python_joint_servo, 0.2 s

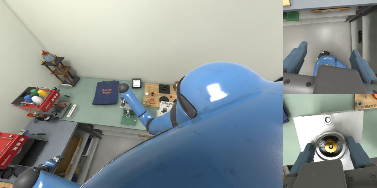R joints -3 9 105 -9 -108 39, 504 -227 1018, 11 -14 -98, -64 -77 4, 73. L joints 30 -11 129 0 -98 0, 376 387 1038, 29 18 -94, 50 -86 -1, 94. Torso joints 832. Base. Head -38 55. Camera 87 -45 1747, 45 -35 -82, -62 -79 0
right.servo_j([-0.050, 0.159, 1.827, -0.153, -1.879, 0.683])
right.gripper.move(0.073)
left.servo_j([0.519, -0.193, 2.247, -0.008, -1.705, 0.003])
left.gripper.move(0.094)
torso.move(0.832)
base.move(0.000, 0.000, 0.000)
head.move(-0.663, 0.960)

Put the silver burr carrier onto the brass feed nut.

right.servo_j([-0.040, 0.141, 1.839, -0.136, -1.849, 0.684])
right.gripper.move(0.059)
